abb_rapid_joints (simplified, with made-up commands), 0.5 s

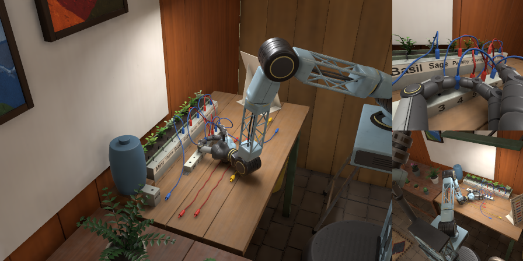R joints -33 65 -7 112 57 -79 91, 792 122 854, 90 -44 -6, -44 -90 0, 4, tips 0 -15 157, 30 94 176, 0 12 160, -30 94 176. Torso joints 509. Base. Camera 168 1403 1750, 40 -76 -51, -90 -44 -3
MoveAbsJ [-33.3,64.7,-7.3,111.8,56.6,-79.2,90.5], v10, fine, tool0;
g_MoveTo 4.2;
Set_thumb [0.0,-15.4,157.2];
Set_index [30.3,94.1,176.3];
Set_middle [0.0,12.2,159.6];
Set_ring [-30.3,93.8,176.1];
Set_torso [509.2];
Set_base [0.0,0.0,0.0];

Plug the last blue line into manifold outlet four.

MoveAbsJ [-33.2,66.0,-7.1,111.0,56.6,-79.3,90.8], v20, fine, tool0;
g_MoveTo 0.0;
Set_thumb [0.0,-2.4,149.3];
Set_index [30.3,94.0,176.3];
Set_middle [0.0,-9.8,145.6];
Set_ring [-30.3,93.9,176.1];
Set_base [0.1,0.0,0.0];
